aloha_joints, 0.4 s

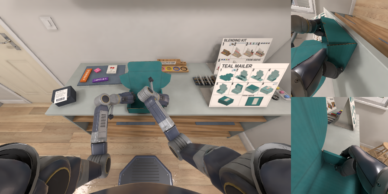R joints -22 30 -13 79 -39 -108 120, 528 -118 30, 41 -1 -91, -3 -100 0, 7, tips 18 36 123, 21 57 124, 4 58 125, -13 59 122, -28 58 109. L joints 2 13 2 94 42 -72 -110, 541 115 26, 69 -1 -72, 1 100 0, 3, tips 16 -40 123, 22 -58 125, 4 -59 124, -13 -59 121, -27 -59 109. Torso joints 552. Base. Head 0 52. Camera 107 0 607, 61 0 -79, 0 -100 0
[0.027, 0.232, 0.039, 1.647, 0.734, -1.259, -1.919, 0.03, 0.016, -0.040, 0.123, 0.022, -0.058, 0.125, 0.004, -0.059, 0.124, -0.013, -0.059, 0.121, -0.027, -0.059, 0.109, -0.379, 0.519, -0.233, 1.374, -0.680, -1.890, 2.101, 0.07, 0.018, 0.036, 0.123, 0.021, 0.057, 0.124, 0.004, 0.058, 0.125, -0.013, 0.059, 0.122, -0.028, 0.058, 0.109, 0.552, 0.000, 0.000, 0.000, -0.001, 0.908]

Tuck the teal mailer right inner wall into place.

[0.025, 0.227, 0.037, 1.639, 0.738, -1.253, -1.927, 0.01, 0.021, -0.072, 0.105, 0.020, -0.042, 0.118, 0.004, -0.051, 0.121, -0.012, -0.055, 0.119, -0.027, -0.058, 0.109, -0.384, 0.458, -0.254, 1.411, -0.729, -1.817, 2.192, 0.00, 0.019, 0.043, 0.122, 0.021, 0.052, 0.123, 0.004, 0.053, 0.123, -0.012, 0.057, 0.121, -0.027, 0.058, 0.109, 0.552, 0.000, 0.000, 0.000, -0.002, 0.907]
